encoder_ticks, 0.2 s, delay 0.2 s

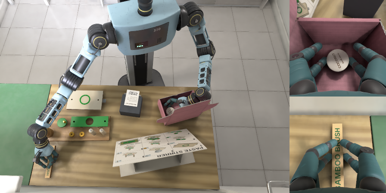R joints 19 43 26 52 44 -57 60, 503 -686 27, 59 -18 -79, -30 -96 0, 4, tips 19 -8 131, 19 12 131, -19 20 131, -19 -21 131. L joints 13 28 -28 99 78 -72 24, 418 41 34, -2 -79 -62, -100 2 0, 65, tips 19 41 131, 19 -41 131, -19 -31 130, -19 31 130. Torso joints 688. Base. Camera 716 -211 1136, -36 12 -93, 30 96 0
2259,2535,2345,2638,2551,1399,2726,4,19,-8,131,19,12,131,-19,20,131,-19,-21,131,2190,2370,1724,3179,2930,1227,2316,65,19,41,131,19,-41,131,-19,-31,130,-19,31,130,688,0,0,2048

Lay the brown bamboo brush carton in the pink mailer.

2259,2535,2344,2638,2551,1399,2726,0,19,-1,130,19,4,129,-19,14,130,-19,-15,130,2191,2370,1725,3178,2930,1227,2316,70,19,43,131,19,-44,131,-19,-28,130,-19,28,130,688,0,0,2048
